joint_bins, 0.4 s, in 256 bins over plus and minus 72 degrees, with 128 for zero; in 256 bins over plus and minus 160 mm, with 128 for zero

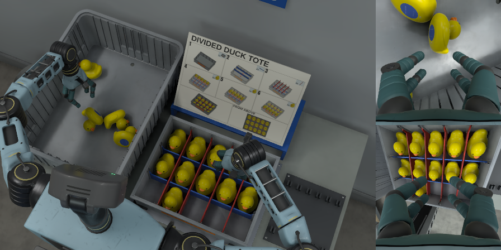R joints 72 74 -70 127 -88 80 -40, 401 -218 252, 10 24 -97, 5 -97 -24, 37, tips 19 -27 131, 19 26 131, -19 26 131, -19 -26 131. L joints 64 52 -76 58 93 -87 -19, 497 391 96, -20 -21 -96, -91 39 11, 47, tips 18 32 131, 19 -31 131, -19 -31 131, -19 32 131. Torso joints 680. Base. Camera -112 -323 1699, 37 18 -91, 40 -92 -1

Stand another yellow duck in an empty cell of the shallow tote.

128 128 128 128 128 128 128 84 128 128 128 128 128 128 128 128 128 128 128 128 125 127 127 128 127 131 129 121 128 130 128 128 126 128 128 126 128 128 131 128 128 128 128 128
